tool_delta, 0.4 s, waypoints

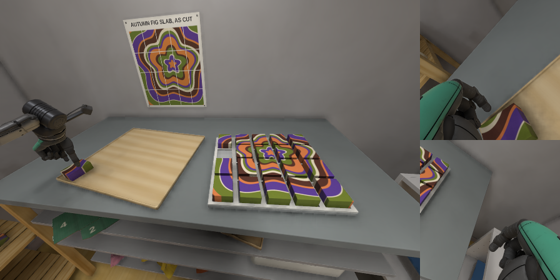R 471 165 135, 0 100 0, 31 0 95, 40, tips 15 9 124, 15 84 125, 6 44 74, -9 40 66, -21 39 60. L -515 325 430, 1 100 0, 90 -1 -43, 38, tips 15 -10 124, 15 -83 125, 7 -43 74, -10 -40 66, -21 -39 59. Base. Head 18 21. Camera 391, -3 53 85, 100 6 0

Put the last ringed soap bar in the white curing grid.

R500500500500500500499t500500500i500500500m500500500r500500500l500500500 L501499529500500499506t500504500i500496500m500500500r500500499l500500500 B500500500
